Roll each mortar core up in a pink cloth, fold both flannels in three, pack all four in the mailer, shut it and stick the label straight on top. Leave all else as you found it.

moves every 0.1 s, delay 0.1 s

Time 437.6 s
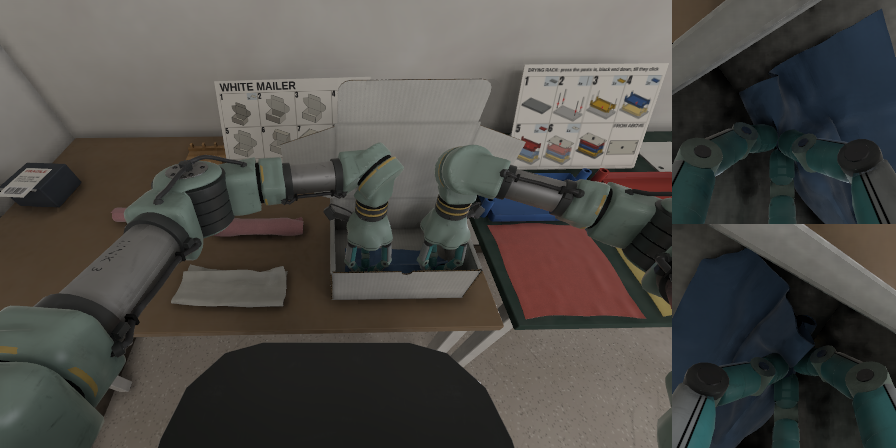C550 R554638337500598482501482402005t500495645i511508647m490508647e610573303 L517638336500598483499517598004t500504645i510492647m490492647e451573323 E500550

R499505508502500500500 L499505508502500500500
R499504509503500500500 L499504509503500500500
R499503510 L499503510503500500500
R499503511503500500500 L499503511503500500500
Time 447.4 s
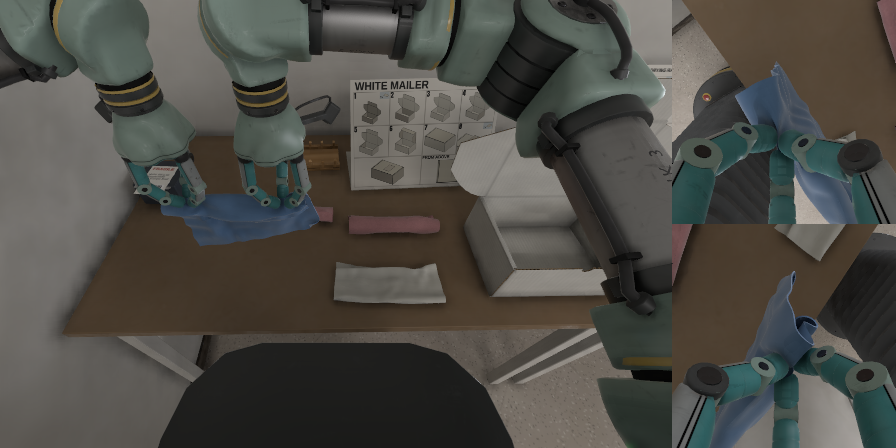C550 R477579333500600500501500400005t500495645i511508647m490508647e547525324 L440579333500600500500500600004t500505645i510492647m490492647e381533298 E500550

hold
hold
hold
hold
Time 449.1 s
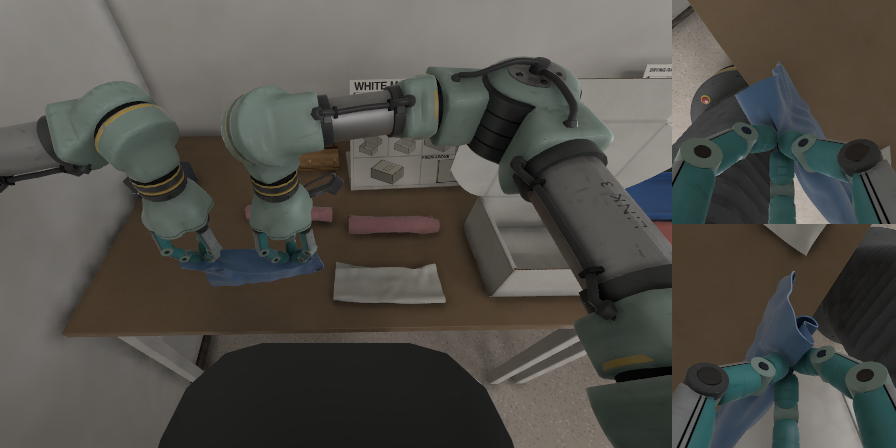C550 R478604322500600500501500400005t500495645i511508647m490508647e548542327 L441604322500600500500500600004t500505645i510492647m490492647e376549296 E500550

R501531491 L501530491
R501528495 L501528495
R501525500 L501524500
R501520505499501501500e502525499 L501520505499500500500
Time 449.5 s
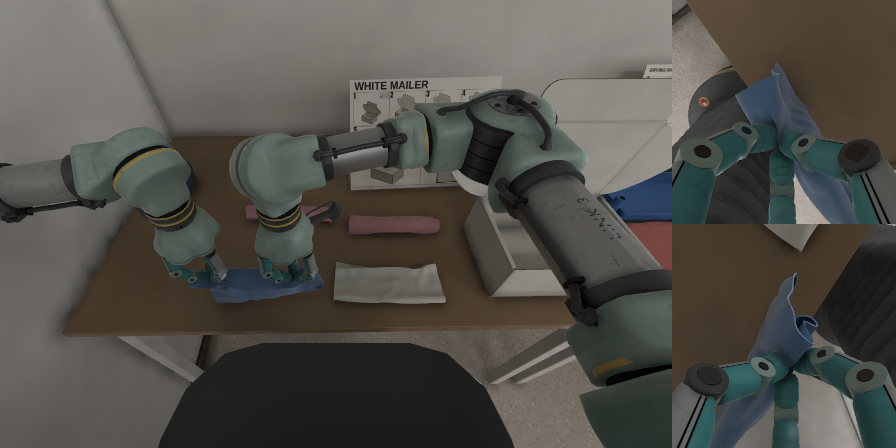C550 R478616320500600500501500400005t500495645i511508647m490508647e548550327 L441615319500600500500500600004t500505645i510492647m490492647e376556295 E500550

R501517510497501501500 L501517509498499500500
R502515513 L501515513497499500500
R501514514497500500500 L501514514497500500500
R501514514497500500500 L501514514497500500500
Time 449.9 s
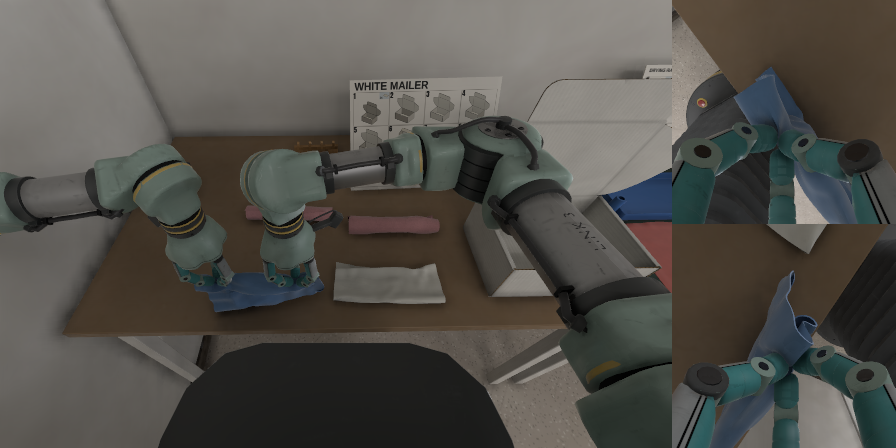C550 R478623323500600497500497400005t500495645i511508647m490508647e548558327 L441623322500600497499503600004t500505645i510492647m490492647e377559296 E500550

R501514514496500500500 L501514514497500500500
R501514514497500500500 L501514513496500500500
R501514514497500500500 L501514514496500500500
R501514514497500500500 L501513515497500500500
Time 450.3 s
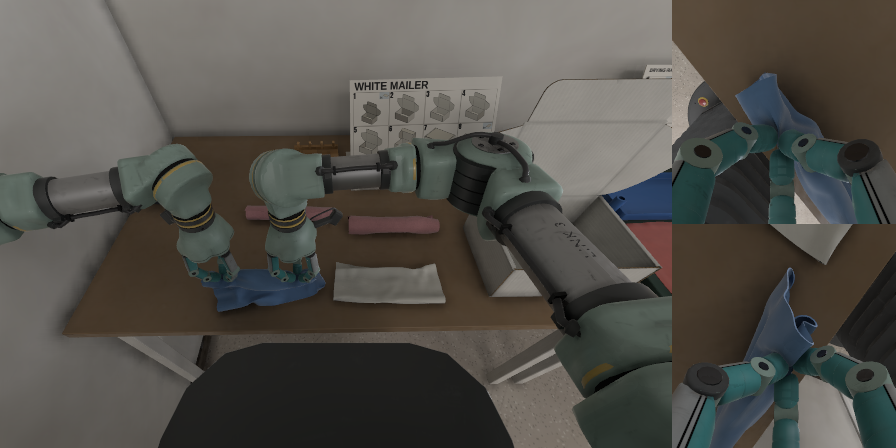C550 R478628328500600492500492400005t500495645i511508647m490508647e548563326 L441628328500600493499507600004t500504645i510492647m490492647e380562298 E500550

R501514514496500500500 L501513515497500500500
R501513514496500501500 L501513514497500500500
R501513514497500501500 L501513514497500500500
R502512514497500501500 L501512514497500500500
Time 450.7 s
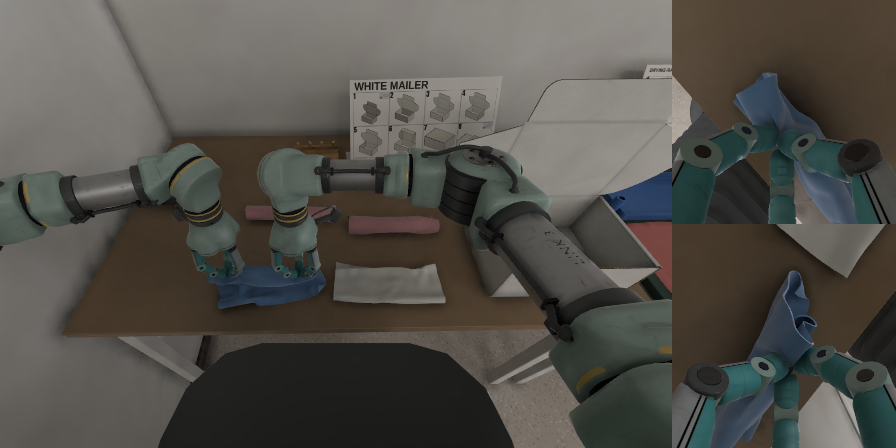C550 R478634333500599488500488401005t500495645i511508647m490508647e547568325 L440634333500599488499512599004t500504645i510492647m490492647e383564301 E500550

R502512513497500500500 L501511514497500500500
R501511513497500500500 L501511513497500500500
R501511513497500500500 L501511513497500500500
R501511513497500500500 L501511513497500501500
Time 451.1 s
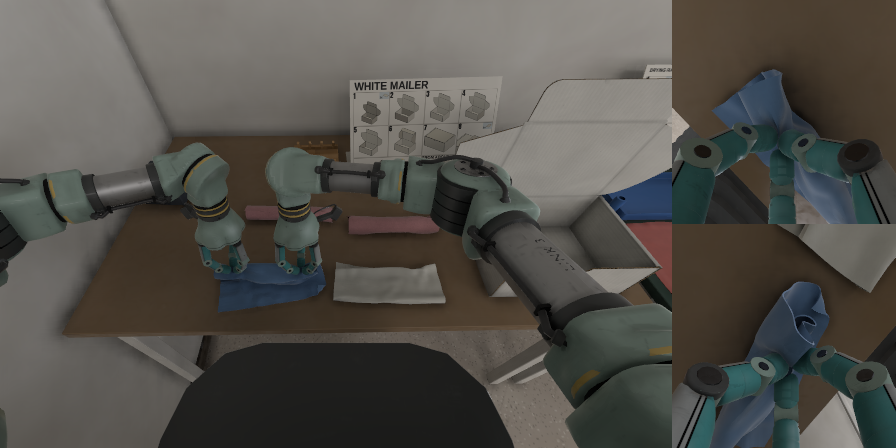C550 R478638338500599483500483401005t500495645i511508647m490508647e544572324 L441638338500599484499516599004t500504645i510492647m490492647e387566304 E500550

R501511513 L501511513497500501500
R501510513498500500500 L501510513
R501510513 L501510513499500500500
R501509512 L501509512
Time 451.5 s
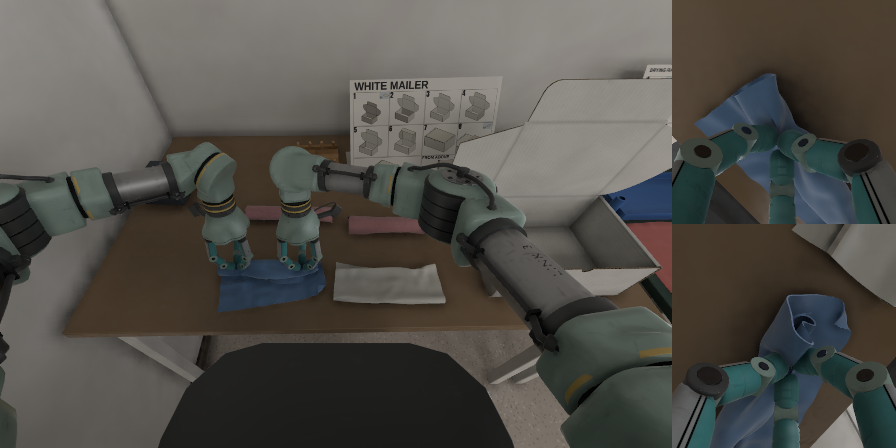C550 R478643343500598480500480402005t500495645i511508647m490508647e540575323 L440643343500598480499520598004t500504644i510492647m490492647e392568307 E500550

R501508510 L501508510
R501506509 L501506509
R501506509 L501506509
R501505507 L501505508
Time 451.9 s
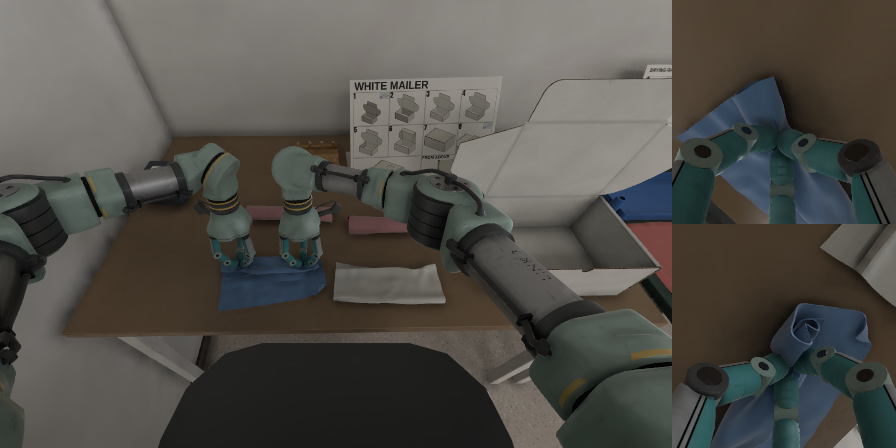C550 R478646348500598479500479402005t500495645i511508647m490508647e537577322 L440646347500598479499521598004t500504644i510492647m490492647e395570309 E500550

R501504505 L501504506
R502501503
hold
hold
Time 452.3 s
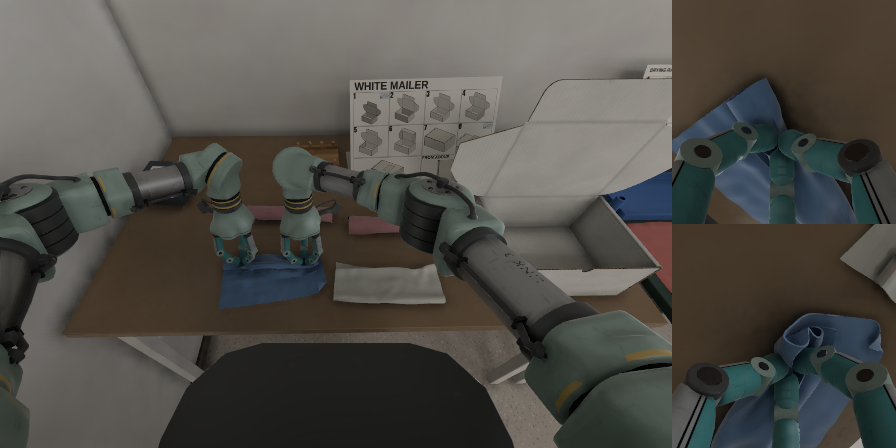C550 R478648350500598479500479402005t500495645i511508647m490508647e534577321 L440648350500598480499520598004t500504645i510492647m490492647e397571310 E500550

hold
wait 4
Rt500484502i506501499m493501499 L501498499t500516502i507499499m494498499
R502498499t500475502i515506499m484506499 Lt500524501i516494499m484494499
Rt500471501i517509499m482509499 Lt500528501i518491499m482491499
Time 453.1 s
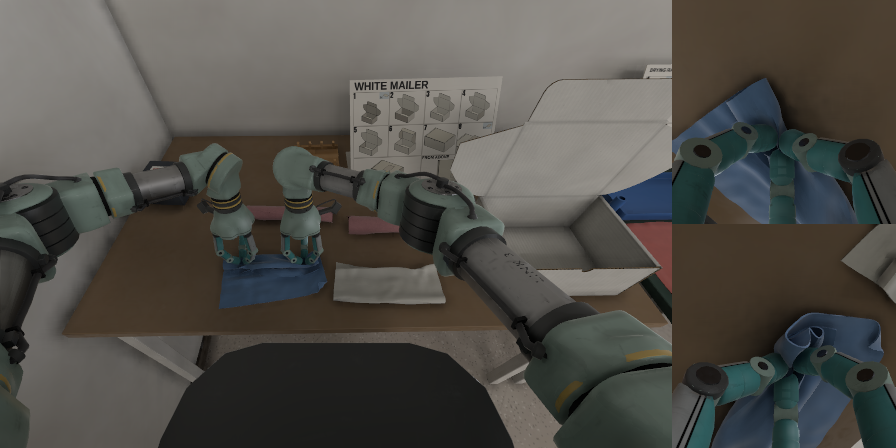C550 R478648350500598479500479402008t500492645i512508647m489508647e534577321 L440648350500598480499520598007t500507645i511492646m489492647e397571310 E500550

Rt500486500i511506500m489507500 Lt500514500i511493500m489494500
Rt500497500m496503500 Lt500504501i504497501
Rt500503500i501501500 L501498499
hold
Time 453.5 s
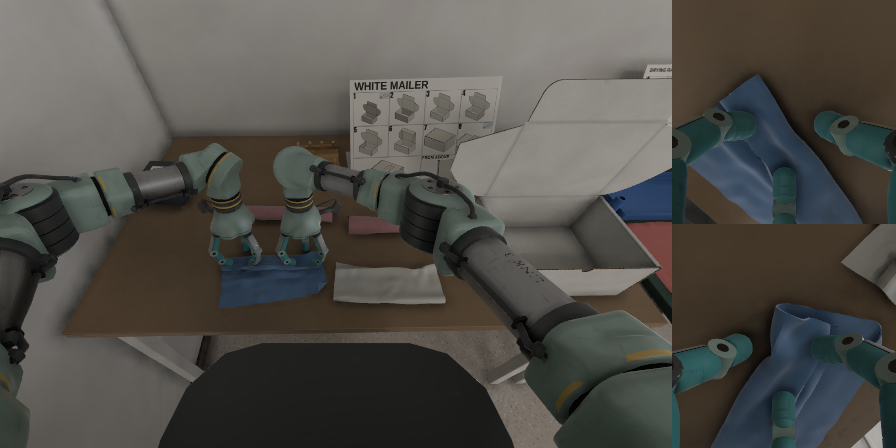C550 R478648351500598479500479402047t500467646i527515646m473515646e534577321 L441648350500598480499520598046t500532646i527485646m473485646e397571310 E500550

Rt500501500 Lt500499500
hold
R501498499 L501498499
R501497499 L501497500
hold
R501497499 L501497500
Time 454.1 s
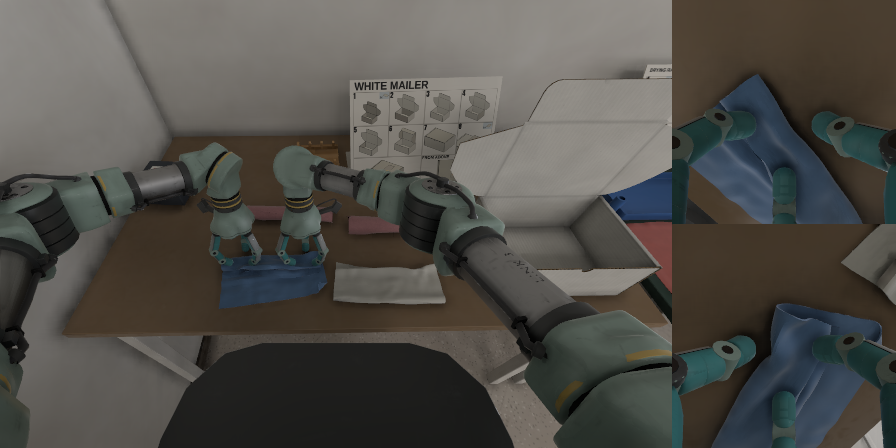C550 R478648351500598479500479402045t500469646i527515646m473515646e534577321 L441648350500598480499520598045t500531647i527485647m473485646e397571310 E500550

R501497499 L501497500
R501496500 L501496500
R501494501501500500500 L501494501501500500500
R501493501502500500500 L500493501502500500500
